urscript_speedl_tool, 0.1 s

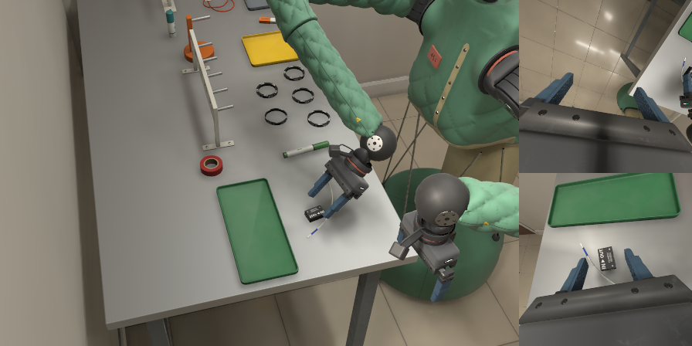R 144 1178 998, -64 71 -30, -43 0 90, 66. L 297 986 665, 0 100 0, -39 0 92, 110. Camera 2021, -1 73 68, 100 1 0

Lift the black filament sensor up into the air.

speedl(in_tool([-0.039, -0.001, 0.039, 0.00, 0.00, 0.00]), a=5) # right
rq_move(101) # right
speedl(in_tool([0.003, 0.000, 0.002, 0.00, 0.00, 0.00]), a=5) # left
rq_move(0) # left
